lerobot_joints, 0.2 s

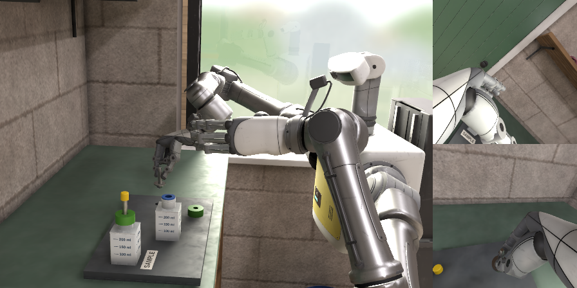R joints 92 70 -68 127 -115 90 -52, 555 -166 989, 30 33 -89, 75 -66 1, 1, tips 16 37 135, 17 61 136, 7 48 72, -11 45 64. L joints 30 71 33 129 -88 72 -72, 432 242 1240, 32 -94 -14, -94 -34 9, 104, tips 9 10 133, 25 -112 135, 7 -113 135, -11 -113 131. Torso joints 579. Camera 553 1123 1466, -11 -95 -29, -99 11 3
{"right_j1.pos": 92.0, "right_j2.pos": 69.7, "right_j3.pos": -67.6, "right_j4.pos": 127.2, "right_j5.pos": -115.2, "right_j6.pos": 90.4, "right_j7.pos": -52.0, "right_grip.pos": 1, "right_thumb_x.pos": 16.3, "right_thumb_y.pos": 37.4, "right_thumb_z.pos": 134.6, "right_index_x.pos": 17.3, "right_index_y.pos": 61.3, "right_index_z.pos": 135.6, "right_middle_x.pos": 7.2, "right_middle_y.pos": 47.5, "right_middle_z.pos": 72.0, "right_ring_x.pos": -10.8, "right_ring_y.pos": 44.6, "right_ring_z.pos": 63.9, "left_j1.pos": 29.9, "left_j2.pos": 70.8, "left_j3.pos": 33.4, "left_j4.pos": 128.6, "left_j5.pos": -88.3, "left_j6.pos": 71.7, "left_j7.pos": -71.5, "left_grip.pos": 100, "left_thumb_x.pos": 8.8, "left_thumb_y.pos": 9.9, "left_thumb_z.pos": 133.1, "left_index_x.pos": 24.9, "left_index_y.pos": -112.5, "left_index_z.pos": 134.8, "left_middle_x.pos": 6.5, "left_middle_y.pos": -112.5, "left_middle_z.pos": 135.3, "left_ring_x.pos": -11.4, "left_ring_y.pos": -113.2, "left_ring_z.pos": 131.3, "t1.pos": 579.2}

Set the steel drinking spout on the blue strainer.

{"right_j1.pos": 95.7, "right_j2.pos": 65.5, "right_j3.pos": -65.4, "right_j4.pos": 124.5, "right_j5.pos": -111.2, "right_j6.pos": 91.1, "right_j7.pos": -54.9, "right_grip.pos": 0, "right_thumb_x.pos": 16.3, "right_thumb_y.pos": 44.0, "right_thumb_z.pos": 132.9, "right_index_x.pos": 18.2, "right_index_y.pos": 54.4, "right_index_z.pos": 133.7, "right_middle_x.pos": 7.2, "right_middle_y.pos": 47.4, "right_middle_z.pos": 71.8, "right_ring_x.pos": -10.8, "right_ring_y.pos": 44.6, "right_ring_z.pos": 63.8, "left_j1.pos": 29.9, "left_j2.pos": 70.9, "left_j3.pos": 33.4, "left_j4.pos": 128.6, "left_j5.pos": -88.3, "left_j6.pos": 71.7, "left_j7.pos": -71.6, "left_grip.pos": 100, "left_thumb_x.pos": 8.8, "left_thumb_y.pos": 9.9, "left_thumb_z.pos": 133.1, "left_index_x.pos": 24.9, "left_index_y.pos": -112.5, "left_index_z.pos": 134.8, "left_middle_x.pos": 6.5, "left_middle_y.pos": -112.5, "left_middle_z.pos": 135.3, "left_ring_x.pos": -11.4, "left_ring_y.pos": -113.2, "left_ring_z.pos": 131.3, "t1.pos": 579.2}
